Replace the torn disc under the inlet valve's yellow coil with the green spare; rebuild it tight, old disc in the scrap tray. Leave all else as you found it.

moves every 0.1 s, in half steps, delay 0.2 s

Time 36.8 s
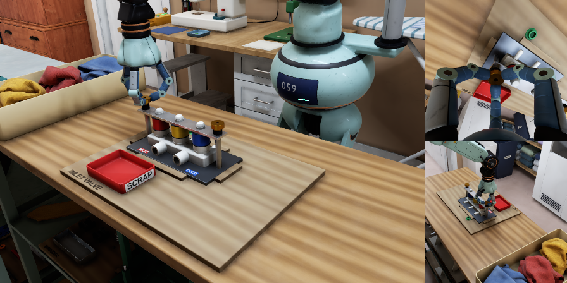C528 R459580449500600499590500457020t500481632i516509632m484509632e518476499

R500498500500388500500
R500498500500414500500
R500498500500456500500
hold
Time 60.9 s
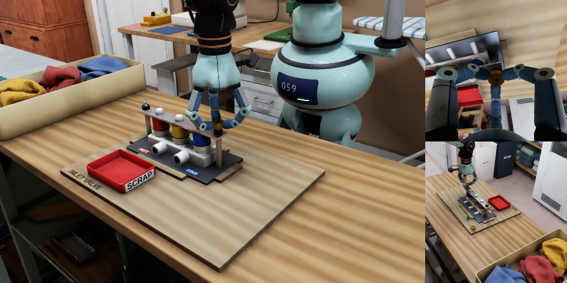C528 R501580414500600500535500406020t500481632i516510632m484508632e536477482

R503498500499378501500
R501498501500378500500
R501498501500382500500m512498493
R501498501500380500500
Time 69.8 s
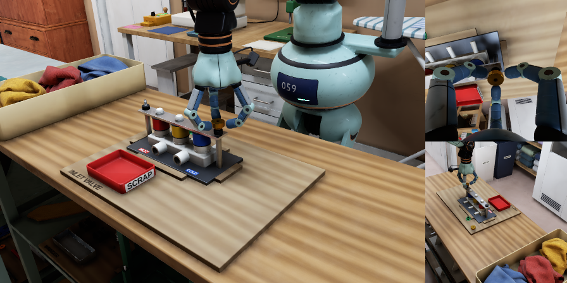C528 R501580414500600500493500400032t500476633i521512633m479512632e536477483

R500500500500620500500
R500500500500620500500
R499500501500620500500
R500500500500618500500
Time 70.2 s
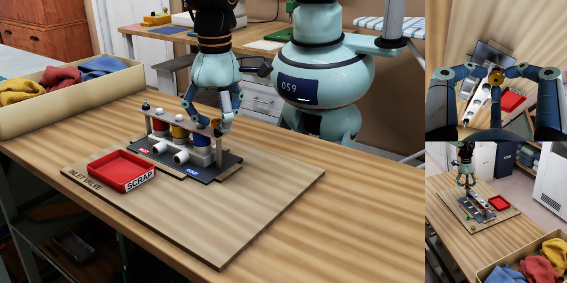C528 R501580414501600500418501443032t500476633i521512633m479512632e536477483

R500500500500620500500
R500500500499620501500
R500500500499620501500
R501500501500620500500
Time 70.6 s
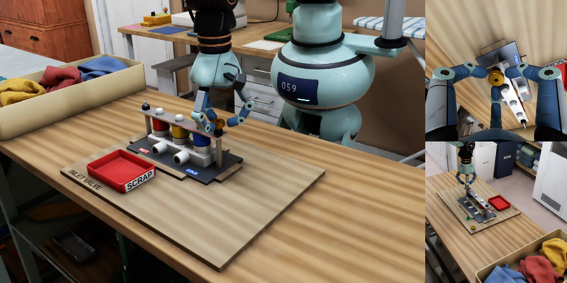C528 R501580414501600500402501518032t500476633i521512633m479512632e536477483

R500500500500620500500
R500500500500618500500t500501500i499499500m501500500
R500500500500588500500t500505500i496497500m504498500
R500500500500540500500
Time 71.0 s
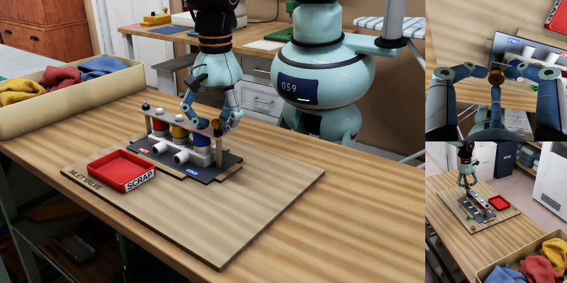C528 R501580414500600499462501593032t500476633i521512633m479512632e537476483

Rt500505500i496498500m504498500
Rt500504500i495498500m504498500
Rt500499499i500500499m504498500
Rt500500498i497498498m502499498
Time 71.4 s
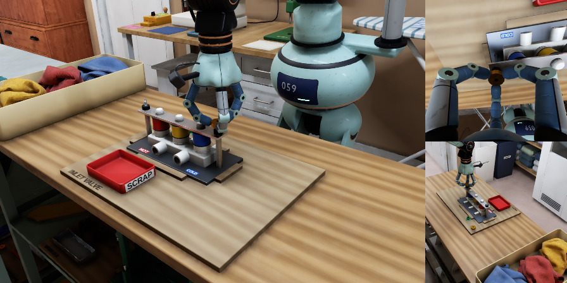C528 R501580414500600499479500598023t500480633i517510633m483510633e537476483

Rt500504497i493496495m506496496
R500500500500470500500t500506497i491495495m507496495
R500498500500422500500m506496496
R500498500500390500500t500504498i493495496
R500498500500380500500t500505497i492494495m507496495
R501498499500380500500i492493494m509496495
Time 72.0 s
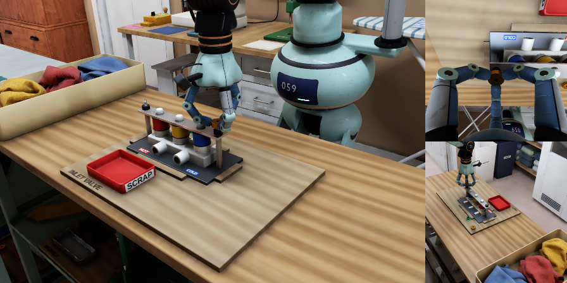C528 R501580415500600499454500589021t500482632i516510632m484509632e537476483

R501498499500380500500t500506496i491493493m510495494
R501498499500378500500
R500498500500380500500
R501498501500380500500
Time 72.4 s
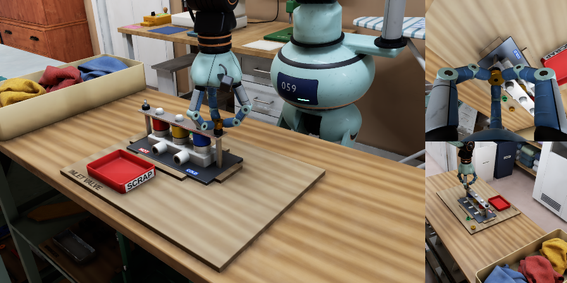C528 R501580414500600499400500508021t500482632i516510632m484509632e536476483

R503498500500380500500
R503498500500382500500
R501498501500382500500
R500498500500380500500
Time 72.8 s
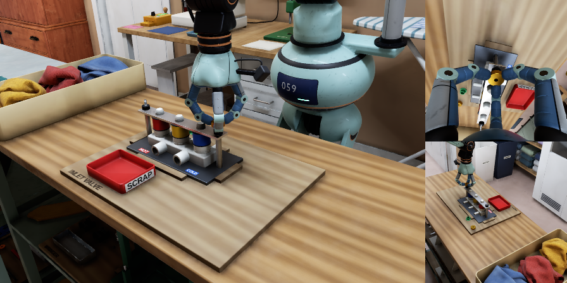C528 R501580414500600500431500428021t500482632i516510632m484509632e536476483

R500498500500378500500
R501498501500378500500
R501498501500380500500
R501498501500380500500t500506497i491492493
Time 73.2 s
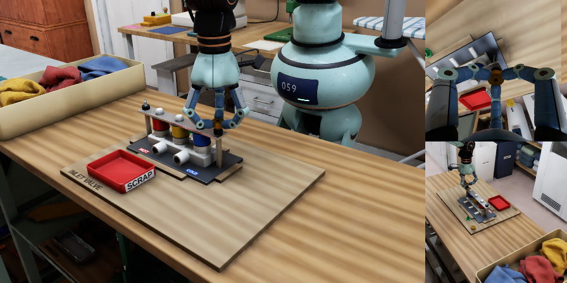C528 R501580414501600500514500401021t500482632i516509632m484509632e536477483

R501498501500382500500
R500498500500382500500
R500498500500380500500
R500498500499380501500
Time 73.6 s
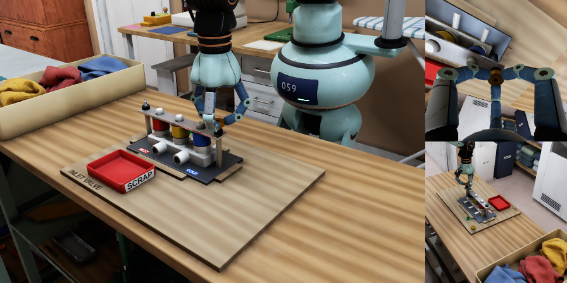C528 R501580414500600500586500448020t500481632i516509632m484509632e536477483

R500496500499380501500
R500496500500380500500
R500496500500382500500
R500498500500412500500
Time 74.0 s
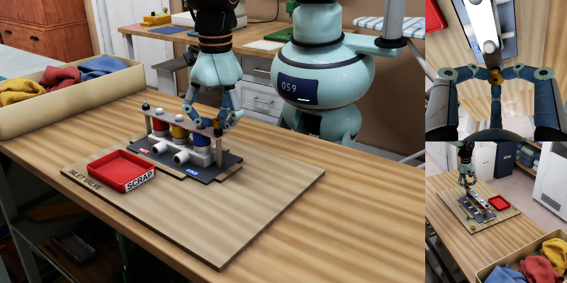C528 R501579414500600500597500524020t500481632i516508632m485509632e537476483

R500498500500460500500
hold
hold
R500498500
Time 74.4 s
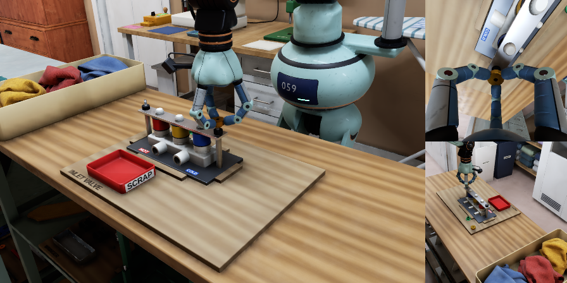C528 R501579414500600500564500577020t500481632i516508632m485509632e537476483

R500484500
R500472500500504500500
R507478498500516500500
R515490495500534500500
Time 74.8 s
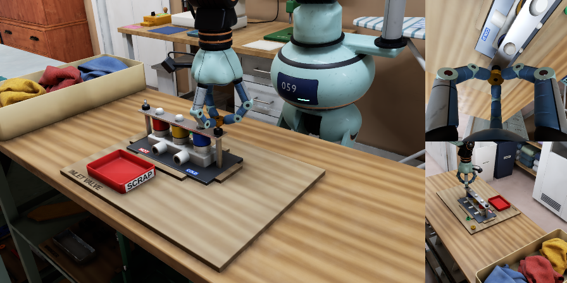C528 R501577414500600500565500576020t500481632i516508632m485509632e537475484

R525500490500560500500
R533506487500580500500
R540514485500592500500
R544522483500594500500
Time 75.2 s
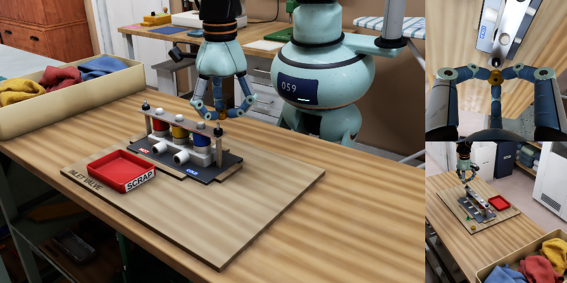C528 R505575413500600500586500550020t500481632i516508632m485509632e539474483

R544532483500594500500
R540540485500598500500
R535548488501598499500m508494493
R526552489500596500500
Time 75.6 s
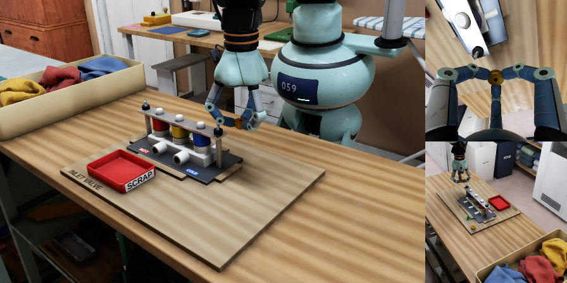C528 R513579410499600500600501492020t500481632i516508632m485509632e542475481

R519556493500596500500
R512556495499596499500
R507552498499590499500
R504546498500580500500
